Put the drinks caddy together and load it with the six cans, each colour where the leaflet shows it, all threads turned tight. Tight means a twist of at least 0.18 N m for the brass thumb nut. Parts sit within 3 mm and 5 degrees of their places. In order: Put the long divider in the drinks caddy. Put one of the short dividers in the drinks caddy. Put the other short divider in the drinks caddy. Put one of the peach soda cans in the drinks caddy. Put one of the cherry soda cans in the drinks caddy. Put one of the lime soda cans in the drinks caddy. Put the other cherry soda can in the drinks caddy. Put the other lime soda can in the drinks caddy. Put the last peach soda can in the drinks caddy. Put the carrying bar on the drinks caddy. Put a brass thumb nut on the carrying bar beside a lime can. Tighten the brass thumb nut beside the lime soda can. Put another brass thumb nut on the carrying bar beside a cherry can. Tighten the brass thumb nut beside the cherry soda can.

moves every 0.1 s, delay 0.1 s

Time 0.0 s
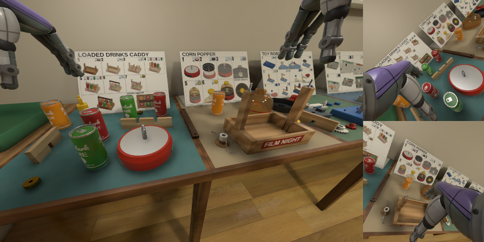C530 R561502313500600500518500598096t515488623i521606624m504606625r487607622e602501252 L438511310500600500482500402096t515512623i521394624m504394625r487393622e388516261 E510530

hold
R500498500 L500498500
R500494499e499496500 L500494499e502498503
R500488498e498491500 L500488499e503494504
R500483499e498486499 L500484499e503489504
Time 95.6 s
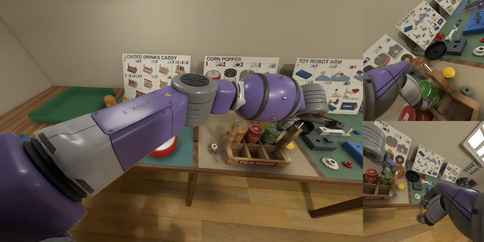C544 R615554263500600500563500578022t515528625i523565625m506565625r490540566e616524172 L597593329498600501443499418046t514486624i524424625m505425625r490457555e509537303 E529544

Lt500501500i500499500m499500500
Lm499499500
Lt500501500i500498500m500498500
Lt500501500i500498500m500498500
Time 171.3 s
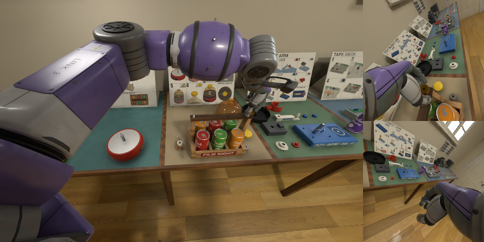C544 R628553245500600500576500566022t515528625i523565625m506565625r490540566e610532158 L568570334500600500432500427034t515477625i524429625m506429626r490460566e474519320 E529544

L501500500500450500500
L500499500500450500500
L500499500500449500500
L500501500500449501500e547506476
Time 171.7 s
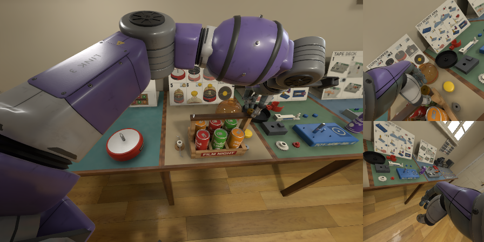C544 R628553244500600500576500566022t515528625i523565625m506565625r490540566e610532158 L568570334501600500498500400034t515477625i524429625m506429626r490460566e489515314 E529544

L500501499499449501500
L500501498499450501500t500497500i500502500m500502500
L500501498499457501500t500494500i500505500m500506500
L500501499500466501500t500494500i500505500
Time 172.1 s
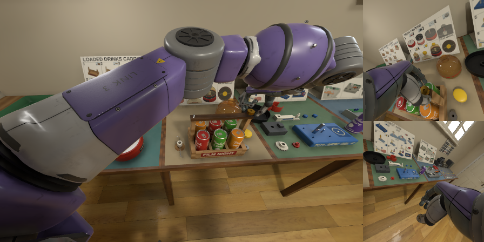C544 R628553245500600500576500566022t515528625i523565625m506565625r490540566e610532158 L568570334501600500565499424031t516476625i524430625m506430626r490460566e508519303 E529544

L499501499500479501500t499494500i500505500m500506500
Lt499497500i500505500m500506500
L500500500500499500500t500500499i500505500m500506500
Li500505500m500501499
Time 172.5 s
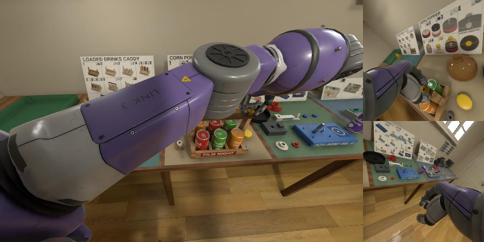C544 R628553245500600500576500566022t515528625i523565625m506565625r490540566e610532158 L568570334500600500582500443020t515472625i524436626m506437626r490460566e518523293 E529544

Li500506500
Lt500496499i500501499m500503498
Lt500491498i499503498m500507498r500500498
L500500500500505500500t500488498i499504498m500508498r500500497
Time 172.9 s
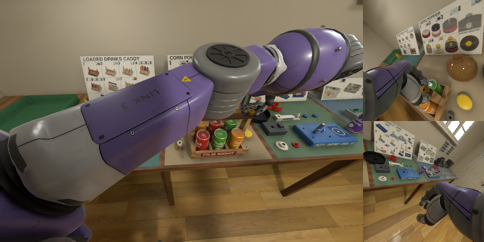C544 R628553245500600500576500566022t515528625i523565625m506565625r490540566e610532158 L568570334500600500582499443019t515472624i524438626m506437625r490460566e518523293 E529544

L500500500500516500500e482489519
L500500500500528500500i499505499r500500497
L500500500500539500500i499506498r500500497
L500500500500547500500t501488496m500508497
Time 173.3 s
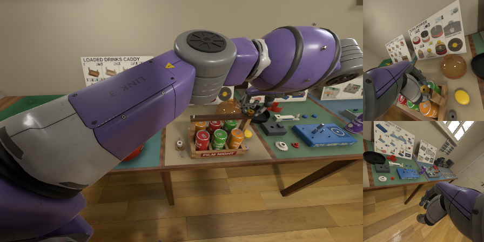C544 R628554245500600500576500566022t515528625i523565625m506565625r490540566e610532158 L568571334500600500562500422018t515471625i524439625m506438626r490460562e512520300 E529544

L500500500500549500500t501486496i499507498r500500497
L500500499499550500500t501485496m500508497e456491524
L500500499499550500500t500485496r500499497
L500500499499549499500
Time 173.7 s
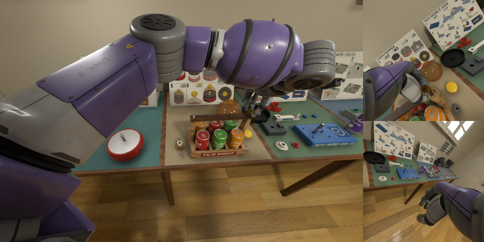C544 R628554245500600500576500566022t515528625i523565625m506565625r490540566e610532158 L568571334500600500495500400017t516471624i524439625m506439626r490460559e493516312 E529544

L500500499499550499500r500499498e458506516
L500501499500549500500
L499501499500550500500e469509510
L499500499499550500500r500498499
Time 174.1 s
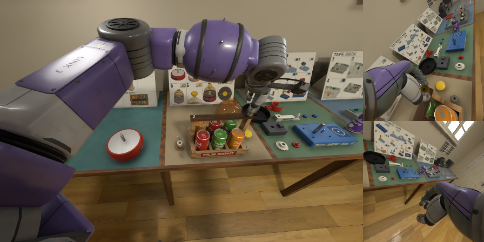C544 R628553245500600500576500566022t515528625i523565625m506565625r490540566e610532158 L568570334500600500430500429017t516470624i524439626m506438626r490459557e476517319 E529544

L499500500499547500500
L499501500499546499500
L499501500499546500500
L499501500499545500500t500490497i499507498m500508497
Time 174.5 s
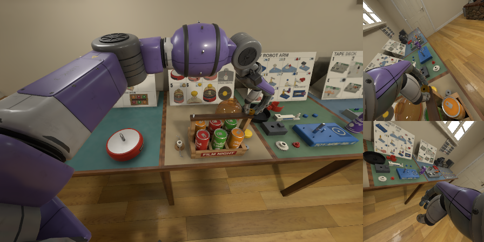C544 R628553244500600500576500566022t515528625i523565625m506565625r490540566e610532158 L567570333500600500401500490017t516470624i524438626m506438626r490457556e470523321 E529544

L500501500499541500500t500496499i499503499m500503499
L500501500499532500500t500501500i500499500m500499500e524506493
L499501500500518500500t500501500
L499501500500504500500t500502500i500498500m500498500
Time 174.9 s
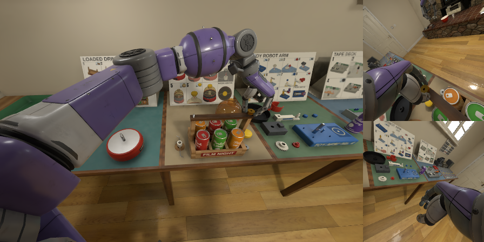C544 R628553245500600500576500566022t515528625i523565625m506565625r490540566e610532158 L568570334501600500409501542020t516472624i524437626m506436626r490457556e478530319 E529544

L500501499500490501500t500502500i500498500m500498500
L500501500500478501500t500505500i500494500m500494500r500501501
L500500501500467500500t499505500i500493500m500492499r500502505
L500499500500460499500m500495499r500503506
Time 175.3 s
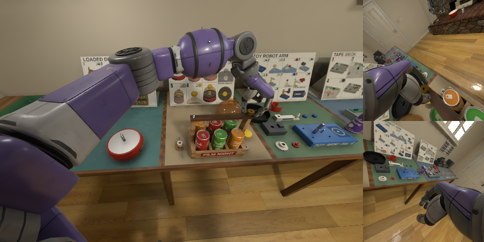C544 R628554245500600500576500566022t515528625i523565625m506565625r490540566e610532158 L567571334500600500403500523028t516475624i524432626m506432626r490457556e476529320 E529544

L500499499500456499500t499501500i500498500r500502507e483475501
Re500500500 L501500499500455500500m500501500r500501505e495479499
L501500499499454500500r500500504e505489498
L501501499499451500500
